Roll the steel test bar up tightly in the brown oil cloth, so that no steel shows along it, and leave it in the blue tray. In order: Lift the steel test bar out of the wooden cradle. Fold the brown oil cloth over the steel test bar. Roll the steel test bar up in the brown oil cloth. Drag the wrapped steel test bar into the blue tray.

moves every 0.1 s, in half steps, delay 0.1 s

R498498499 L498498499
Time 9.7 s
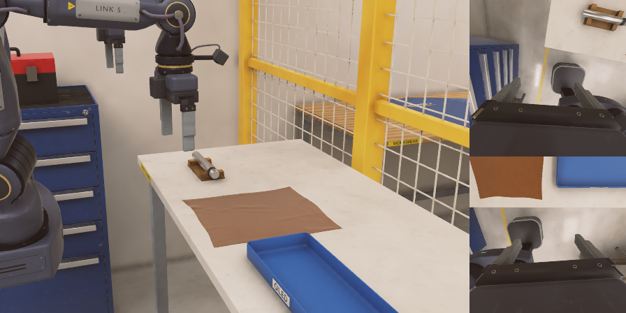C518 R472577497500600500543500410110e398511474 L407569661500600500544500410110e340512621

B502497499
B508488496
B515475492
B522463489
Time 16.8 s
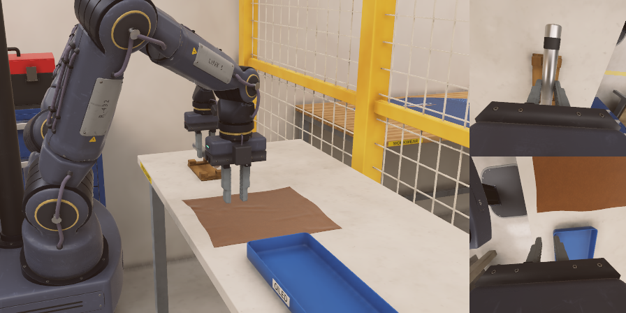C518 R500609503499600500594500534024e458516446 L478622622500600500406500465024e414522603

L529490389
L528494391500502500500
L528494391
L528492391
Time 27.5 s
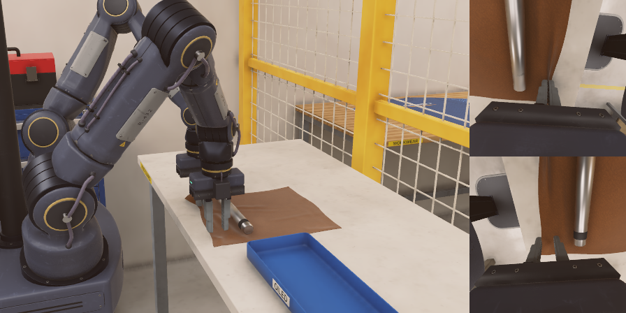C518 R490635524500600500594500533024e477525466 L478638566500600500406500466002e429521588

R502516501
R501512498
R500508500
R500506500500500500476
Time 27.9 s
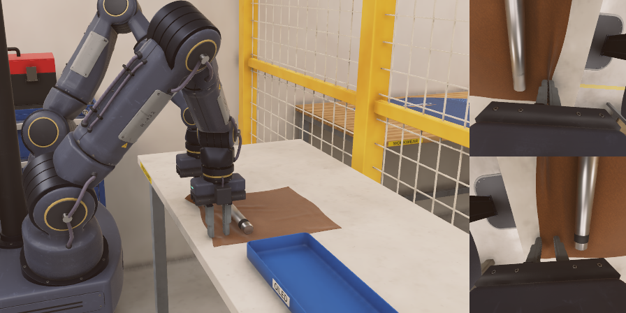C518 R490638524500600500594500533024e479526468 L478638566500600500406500466002e429521588

R502504501
R506504502
R510504503
R510504503
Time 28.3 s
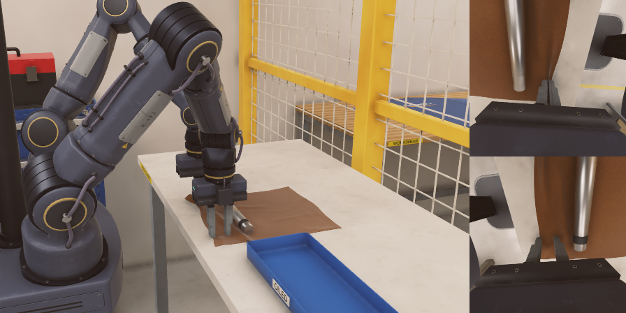C518 R491639525500600500594500533021e480527468 L478638566500600500406500466002e429521588

hold
hold
hold
R508484502 L510484503
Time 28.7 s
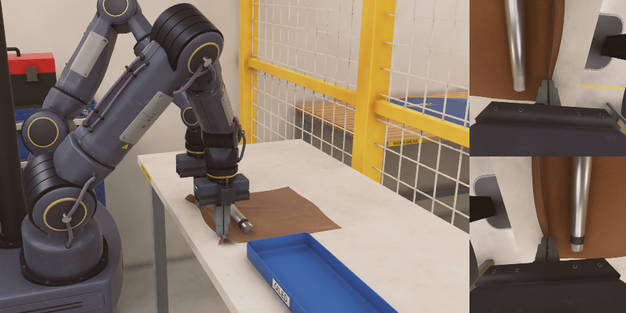C518 R492639525500600500594500533002e480528468 L478638566500600500406500466002e429521588

R517466505 L521468507
R529454509 L532458512
R536456511 L538460514
R544466514 L543472516
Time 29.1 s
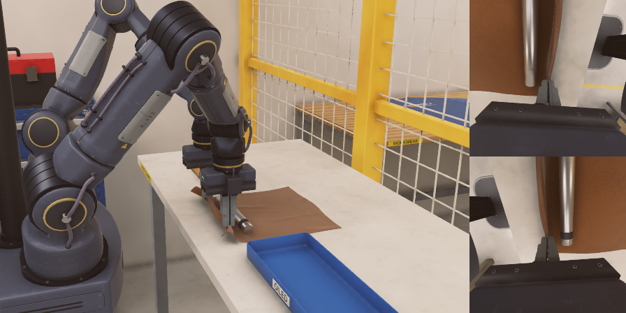C518 R497632527500600500594500533002e479527467 L483632568500600500406500466002e428521588

R546482514 L543486516
R544498514 L540500513
R538508514500500500538 L536508511500500500538
R528510511 L529510509
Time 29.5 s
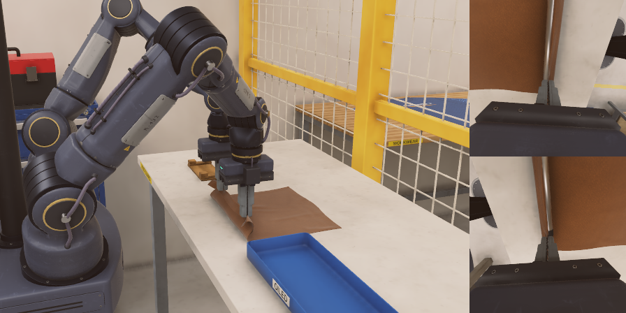C518 R506629530500600500594500533002e481529468 L492630571500600500406500466002e431523589

R523506507 L523506507
R521502507 L521500507
R519500506 L518500508
R517498507 L518498508
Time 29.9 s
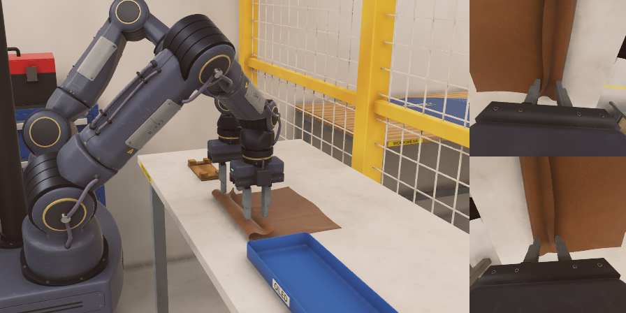C518 R511631532500600500594500533038e484532470 L497631573500600500406500466037e435526590

R515496505 L515498505
R510498503 L508498501
hold
hold
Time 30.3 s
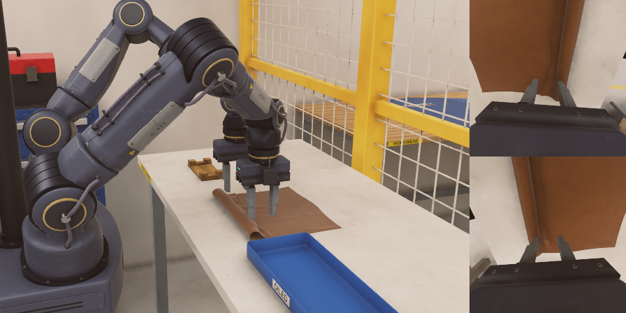C518 R515630533500600500594500534040e486533471 L500631574500600500406500466040e437527590

L498498499
R496496499500500500470 L496496499500500500470
R485488495 L487488496
R469482490 L471482491
R449484484 L449484484
R435494480 L436494478
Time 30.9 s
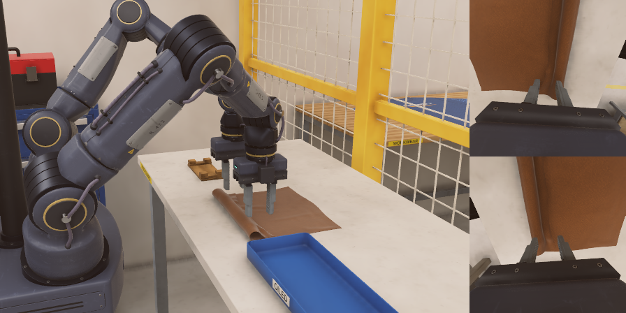C518 R511628532500600500594500533035e482530469 L496628573500600500406500466017e433524590

R436506478 L436506478
R445518481 L443518480
R466530487 L464532489
R483540495 L485540495
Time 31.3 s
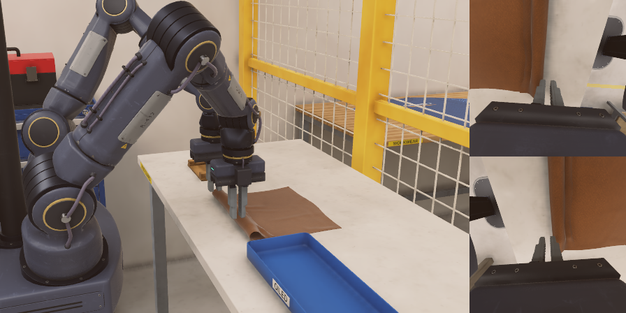C518 R499630528500600500594500533010e479526466 L485630568500600500406500466009e428521589

R502538501 L504538501
R513528504 L513528504
R523504507 L520504509
R524486510 L524484510
